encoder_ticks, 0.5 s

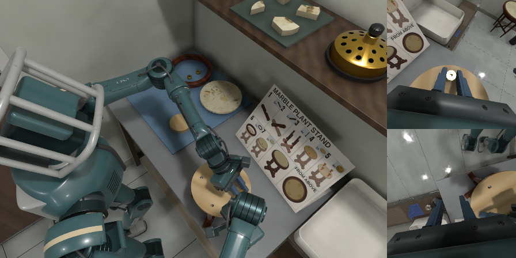R joints 104 61 -87 107 -79 104 -149, 423 -289 282, -1 -1 -100, -29 96 -1, 38. L joints 100 4 -99 87 75 -48 -139, 498 -172 234, 39 -52 -76, -79 -61 1, 22. Torso joints 402. Base. Camera 257 -426 1073, 17 53 -83, 95 -31 -1
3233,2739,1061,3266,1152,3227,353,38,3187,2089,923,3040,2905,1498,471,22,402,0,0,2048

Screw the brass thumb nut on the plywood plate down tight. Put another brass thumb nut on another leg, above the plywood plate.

3233,2739,1061,3267,1152,3227,353,38,3190,2092,923,3049,2897,1498,479,38,402,0,0,2048
